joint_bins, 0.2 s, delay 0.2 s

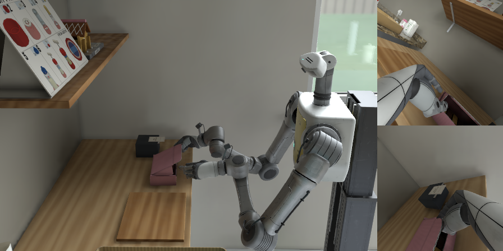R joints 16 12 -20 117 -24 -80 120, 669 -230 911, 80 36 -47, 33 -93 -15, 0, tips 17 43 135, 17 60 135, 7 47 75, -11 44 67. L joints 29 17 -65 114 -45 -86 151, 586 -21 941, 79 -56 -25, -59 -80 -7, 13, tips 15 -30 134, 17 -72 135, 7 -47 78, -10 -44 71. Torso joints 671. Base. Camera 402 1596 1784, 10 -92 -37, -99 -10 -1

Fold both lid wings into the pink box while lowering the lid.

128 128 128 128 128 128 128 0 128 128 128 128 128 128 128 128 128 128 128 128 148 146 121 134 142 147 102 93 127 133 128 128 122 128 128 128 128 128 128 128 128 128 128 128
